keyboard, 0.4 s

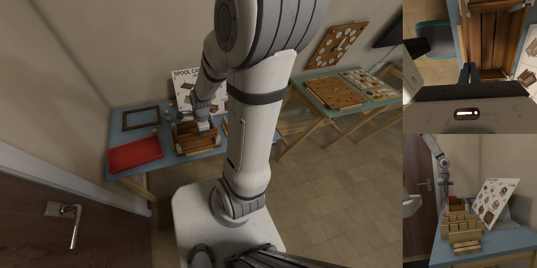R -2 591 409, 0 100 0, -26 1 97, 5. Base. Camera 738, 0 83 56, 100 0 0

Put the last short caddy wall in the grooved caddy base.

> f34 x4
